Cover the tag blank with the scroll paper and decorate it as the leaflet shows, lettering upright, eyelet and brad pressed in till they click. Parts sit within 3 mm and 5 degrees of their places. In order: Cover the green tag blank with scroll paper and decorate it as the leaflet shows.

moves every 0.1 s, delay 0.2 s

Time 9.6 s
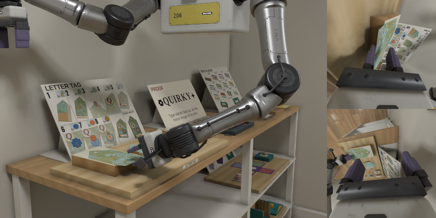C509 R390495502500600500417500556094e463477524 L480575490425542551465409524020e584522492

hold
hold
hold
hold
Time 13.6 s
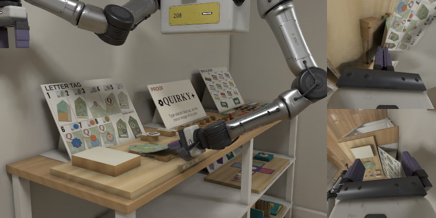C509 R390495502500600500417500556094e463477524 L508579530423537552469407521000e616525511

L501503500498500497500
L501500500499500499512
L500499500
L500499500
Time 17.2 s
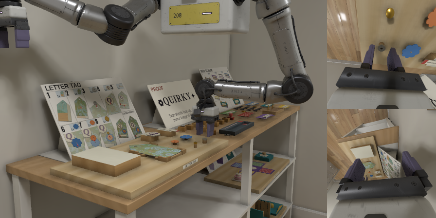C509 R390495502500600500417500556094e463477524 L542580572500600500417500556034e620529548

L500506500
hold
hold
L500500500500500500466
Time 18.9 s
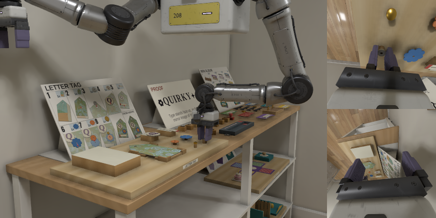C509 R390495502500600500417500556094e463477524 L542584572500600500417500556020e618530543

Le483503467
Le482502468
Le480501469
L500499500e479500471
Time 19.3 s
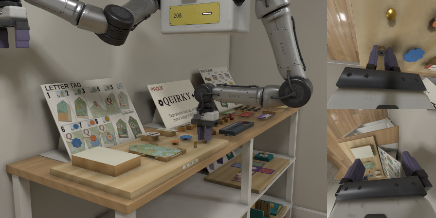C509 R390495502500600500417500556094e463477524 L542584572500600500417500556020e611531529

L500491499e486499480
L499481499e494499491
L491474498e491501498
L480471495e479503495
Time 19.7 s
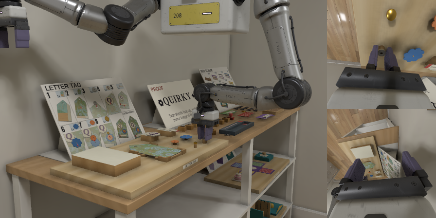C509 R390495502500600500417499556094e463477524 L542582572500600500417500556020e606531521

L464481490e466505493
L452495485e458505495
L445502483e456503498
L444503483e456501499
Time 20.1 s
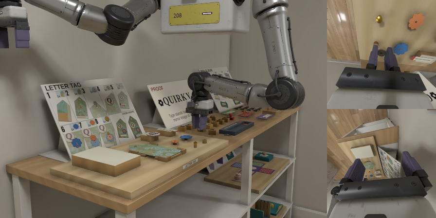C509 R390495502500600500417500556094e463477524 L534572570500600500417500556020e597532519

L444504483e456499500
L444504483e456497500
L444503483e456494501
L445503484e456492501
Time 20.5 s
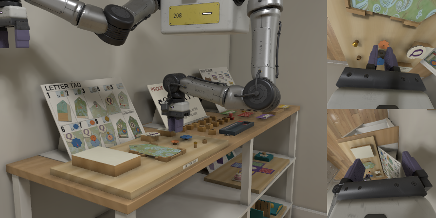C509 R390495502500600500417500556094e463477524 L507574562501600500417500556020e573533518

L449503485
L455503486
L466502489
L476501493
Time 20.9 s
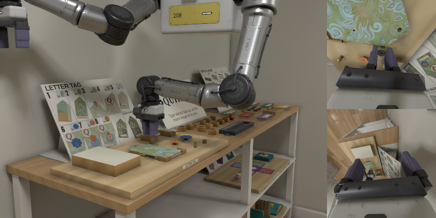C509 R390495502500600500417500556094e464477524 L486575556501600501417500556020e559530519

L488501497
L495500499
hold
hold
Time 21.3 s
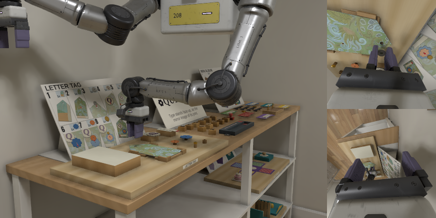C509 R390495502500600500417500556094e463477524 L475576552500600501417500556020e550527520

L501509500
L501518500
L501517500
L500512500
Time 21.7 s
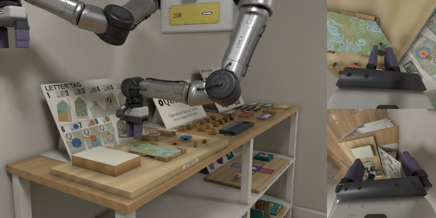C509 R390495502500600500417500556094e463477524 L475577552500600500417500556020e550527520

L500509500
L501508501
L500505500
L500502500500500500512
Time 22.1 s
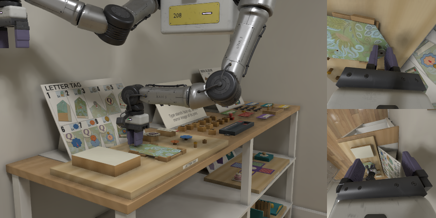C509 R390495502500600500417500556094e463477524 L475583552500600500417500556020e550528522

hold
hold
hold
hold
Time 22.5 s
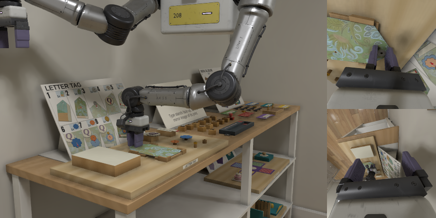C509 R390495502500600500417500556094e463477524 L475584552500600500417500556030e551528522

hold
L503493498500500501538
L506488496e507500489
L511491492501500502500
L515497489502500502500
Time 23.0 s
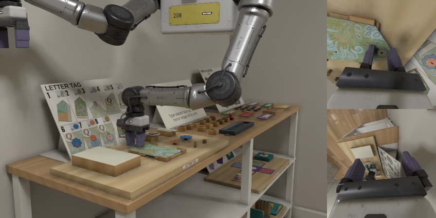C509 R390495502500600500417500556094e463477524 L476583552500600500417499556040e551528522

L516502489502500502500
L513505491502500502500
L508508495
L503510498500500501500
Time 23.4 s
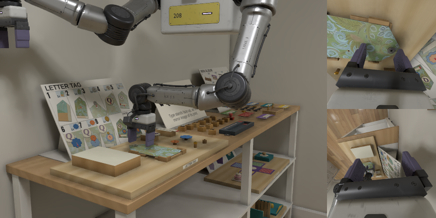C509 R390495502500600500417500556094e463477524 L481581548497600502417496556070e558529516

L500510500
L500509500
L500512500
L500515500
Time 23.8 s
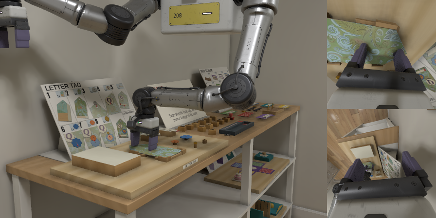C509 R390495502500600500417500556094e463477524 L483584547494600504417493556069e561529516

hold
hold
L501503499
L501489501500499500500
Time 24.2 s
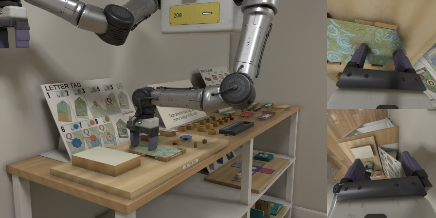C509 R390495501500600500417500556094e464477524 L483584547495600503417494556070e561529516

L503471509500494500500e500500500
L504461520500488500500e499501509
L508473538500478498500e501507531
L511488554500468497500e504512551
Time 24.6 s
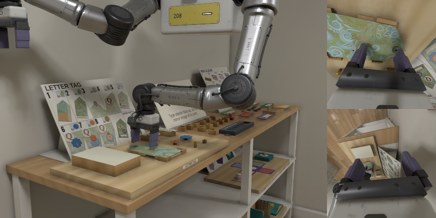C509 R390495502500600500417500556094e463477524 L484576549495600503414495551070e561530517

L512496559499466497500e505511557
L512498553499469497500e506507554
L509499540499477498500e505503541
L506500527499484499500
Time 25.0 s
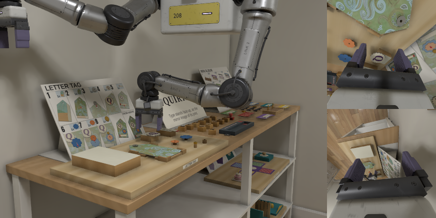C509 R390495502500600500417500556094e463477524 L489571571499600501400498509070e563534539

L503500512
L501500504500498500500
hold
hold
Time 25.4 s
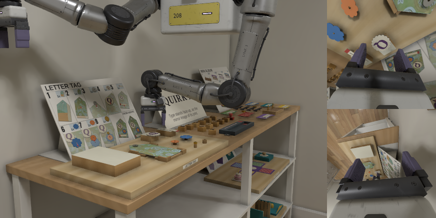C509 R390495502500600500417500556094e463477524 L491571581500600500401500489070e564535546

L500509500
L500517500
L501519500
L500515500
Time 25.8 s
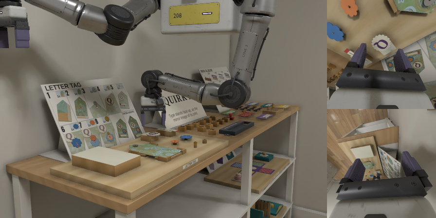C509 R390495502500600500417500556094e463477524 L491572581500600500401500489070e565535547

L500513500
L500511500
L500506500
L500502500
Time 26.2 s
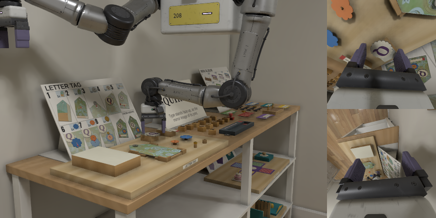C509 R390495502500600500417500556094e463477524 L491580581500600500401500489070e565535547

hold
L500500500501500500460
L500500500500500500460
L500500500500500500460
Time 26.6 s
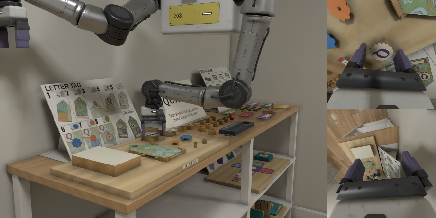C509 R390495502500600500417500556094e463477524 L491581581500600500401500489070e565535547

hold
L500500500500500500460
L500500500500500500460
L500500500500500500490
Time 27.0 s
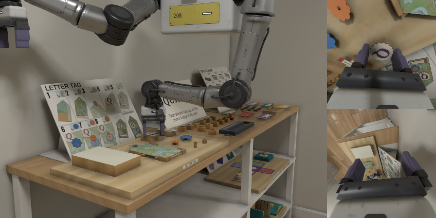C509 R390495502500600500417500556094e463477524 L491581581500600500401500489054e565535547

L500500500500500500490
L500500500500500500490
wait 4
L500488499
L499476496500501500500e497499494
L496477479500505500500e495499481
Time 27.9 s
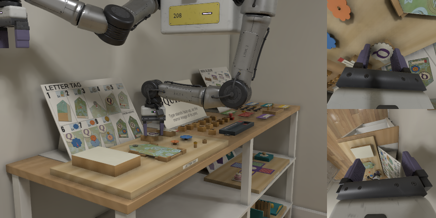C509 R390495502500600500417500556094e463477524 L491579581500600500401500489053e566535547

L493485460500510500500e495499468
L492496446500513499500e496497459
L491504441500515499500e496495456
L490508442500514500500e497493458
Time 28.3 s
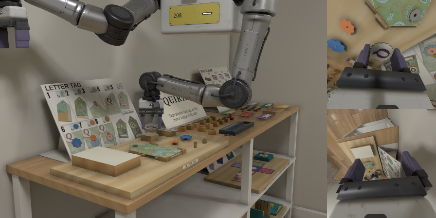C509 R390495502500600500417500556094e463477524 L489572569500600500400500500053e564534540

L491508447500513501500e498492463
L493506460500510500500e498493472
L496504473500506500500
L498502488500503500500
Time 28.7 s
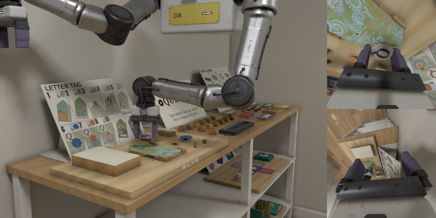C509 R390495502500600500417500556094e463477524 L485575544500600500402500521053e563531519

hold
hold
L500500500
L500501500
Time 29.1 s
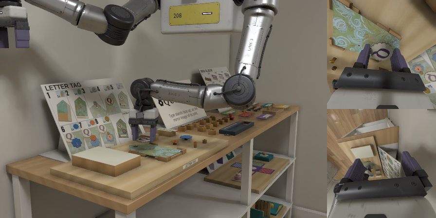C509 R390495502500600500417500556094e463477524 L484576541500600500403500524053e563530517

L500509500
L500517500
L500518500
L500515500
L500512500
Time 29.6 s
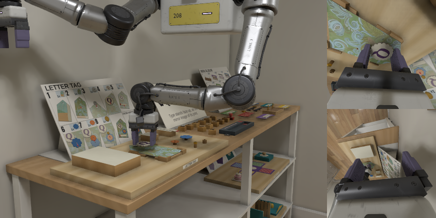C509 R390495502500600500417500556094e463477524 L484581541500600501403500524053e563531518

L500510501
hold
hold
L500502501
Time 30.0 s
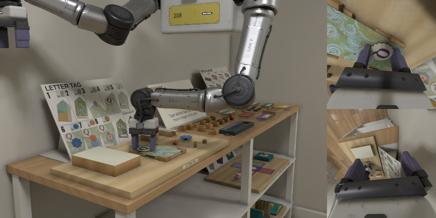C509 R390495502500600500417500556094e463477524 L484585540500600500403500524053e563531519

L500500501500500500510
L500500501500500500508
hold
hold
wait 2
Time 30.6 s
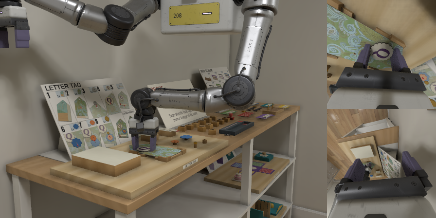C509 R390495502500600500417500556094e463477524 L484585541500600500403500524060e563531519

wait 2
L500488500
L501476502500498500471
L506470515500491500500e504502505
L512472531500483500500
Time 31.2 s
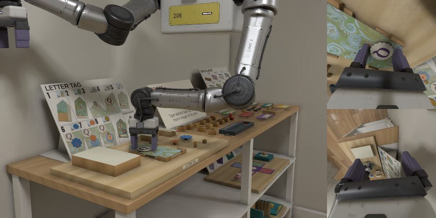C509 R390495502500600500417500556094e463477524 L484581541500600500403500523061e563531519

L518483546500474500500
L521494554500468500500
L523500558500466500500e520508555
L523500559500466499500e520504556
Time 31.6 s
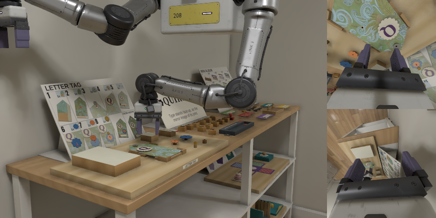C509 R390495502500600500417500556094e463477524 L490572555500600500400500494043e569535534

L523500559499466499500e521500558
L522499559500467500500e523496560
L521499554500469501500e527489567
L518500547500472500500e528481573
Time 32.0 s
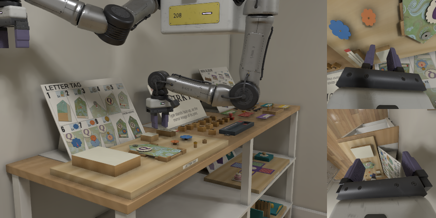C509 R390495502500600500417500556094e463477524 L499572578500600500413500451032e575536552

L515500537500479500500e521479560
L510500525500486500500e513485536
L505500510499493500500
L501500503
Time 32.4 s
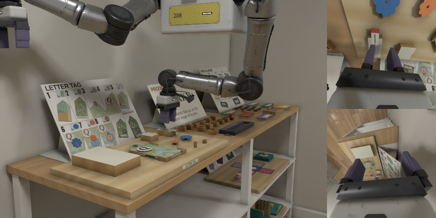C509 R390495502500600500417500556094e463477524 L507571599500600500441500419032e587528583

hold
hold
L500509500e501498504
L500518500e501498504
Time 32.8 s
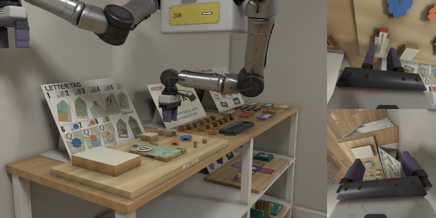C509 R390495502500600500417500556094e463477524 L508571601500600500444500417032e588527584

L500519501
L500515500
L500512499
L501511500
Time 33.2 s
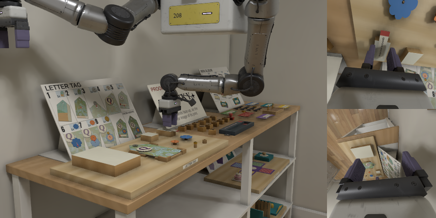C509 R390495502500600500417500556094e463477524 L508577601500600500444500417032e588527585

hold
L500502500
hold
L500501500500500500468
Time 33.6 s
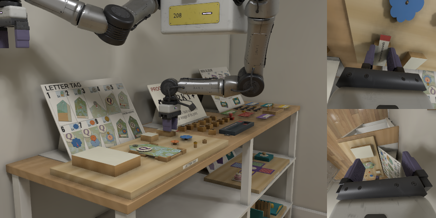C509 R390495502500600500417500556094e463477524 L508581601500600500444500417032e587527584

hold
hold
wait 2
L500501499
hold
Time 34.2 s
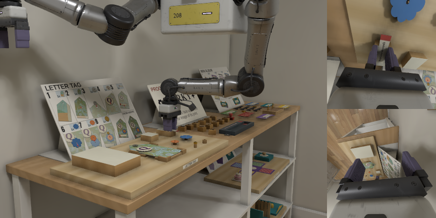C509 R390495502500600500417500556094e463477524 L508581601500600500444500417019e587527584

hold
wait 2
L500489499
L500478497500502500500e502500500
L500476483500511500500e501506487
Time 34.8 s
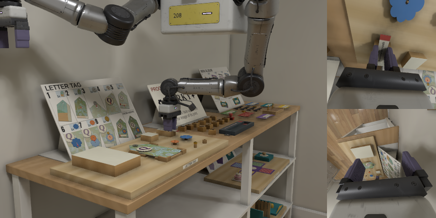C509 R390495502500600500417500556094e463477524 L508580601500600500444500417019e588527584

L499481466500521500500e500512471
L499491453500529500500e498516457
L499501447500534499500e497517447
L500506444500536499500e497515441
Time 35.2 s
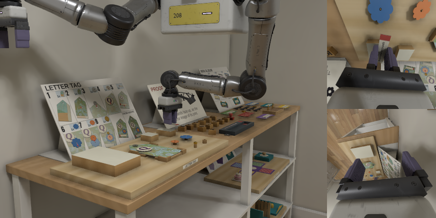C509 R390495502500600500417500556094e463477524 L508572591499600500428500431019e588530578

L500506444500535500500e498511440
L500506445500535500500e498507439
L499506445500535500500e498503438
L499506444500535500500e498498438
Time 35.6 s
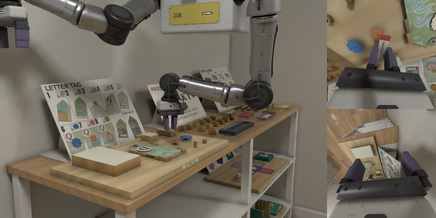C509 R390495502500600500417500556094e463477524 L508574565500600500401500483019e587536548

L500505445500535500500e499493440
L500505449500533500500
L500505455500529500500
L500504466500522500500
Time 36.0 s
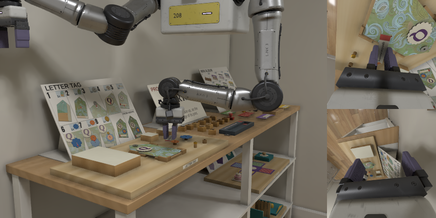C509 R390495502500600500417500556094e463477524 L507576544500600500404500529019e587535528

L500502477500515500500
L500501489
L500500497500502500500
L500500500
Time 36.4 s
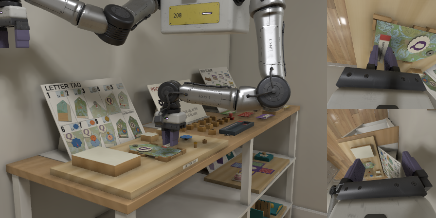C509 R390495502500600500417500556094e464477524 L507577530500600500417500555019e587531512

hold
L500501500
L500507500
L500513500
L500513500
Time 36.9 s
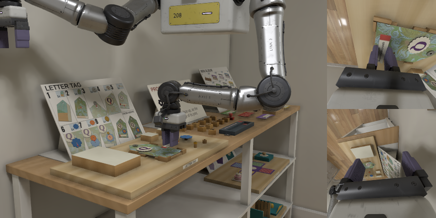C509 R390495502500600500417500556094e463477524 L507578530500600500417500556019e587531512

L500511501
L500509501
L500508500
hold
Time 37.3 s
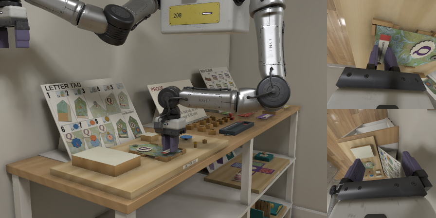C509 R390495502500600500417500556094e463477524 L507583530500600500417500555019e587531513

L500501500500500500510
L500500500500500500505
hold
hold
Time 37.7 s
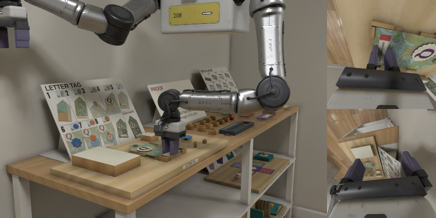C509 R390495502500600500417500556094e463477524 L507585530500600500417500556019e587531513

hold
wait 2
L500497500
L498494501
L493495505
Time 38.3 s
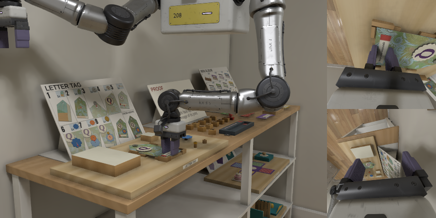C509 R390495502500600500417500556094e463477524 L507585530500600500417500556024e587531513

L488498508
L490502507
L496504502
L500506500e499499497
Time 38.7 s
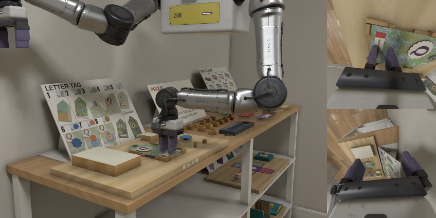C509 R390495502500600500417500556094e463477524 L504583533500600500417500556024e583532515

L501506500
hold
L501505500
hold
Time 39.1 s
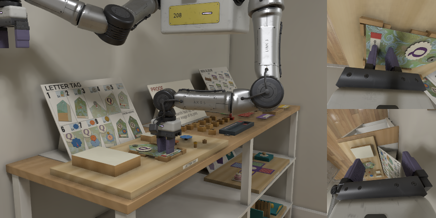C509 R390495502500600500417500556094e463477524 L504584533500600500417500556024e583532514

hold
L501494500
L501482501500501500538
L504470510500507500500
L508468522500515500500
L514480536501524500500
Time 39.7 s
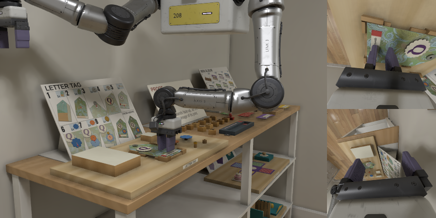C509 R390495502500600500417500556094e463477524 L504581533500600500417501556024e583532514

L518495546501530500500
L521502551500533500500e498501502
L520503552500534500500
L520502551500534500500
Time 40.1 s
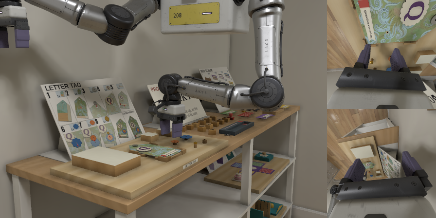C509 R390495502500600500417500556094e463477524 L511573550500600500444500583060e583532514

L520502551501534500500
L519503547501531500500
L516502541500527500500e485502510
L512501531500520499500
